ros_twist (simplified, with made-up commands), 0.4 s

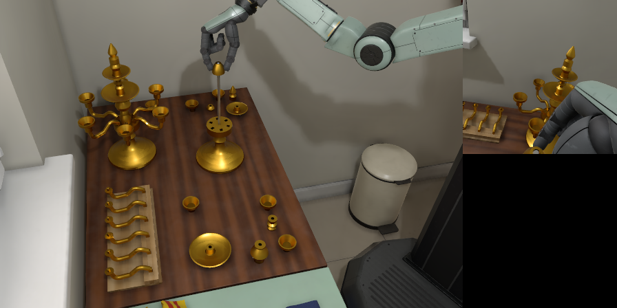R 503 -613 350, 27 31 -91, 77 -64 2, 13, tips 20 33 149, 21 77 150, 8 54 76, -13 52 68. Base. Camera 1131 273 1009, -45 -58 -68, -80 60 0

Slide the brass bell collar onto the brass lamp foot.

twist: {linear: {x: -0.001, y: 0.000, z: -0.158}, angular: {x: -0.01, y: 0.02, z: 0.00}}
gripper: {position: 0.000}
thumb: {thumb_x: 0.000, thumb_y: 0.000, thumb_z: 0.000}
index: {index_x: 0.000, index_y: 0.000, index_z: 0.000}
middle: {middle_x: 0.000, middle_y: 0.000, middle_z: 0.000}
ring: {ring_x: 0.000, ring_y: 0.000, ring_z: 0.000}
cmd_vel: {linear: {x: 0.000, y: 0.000}, angular: {z: 0.000}}
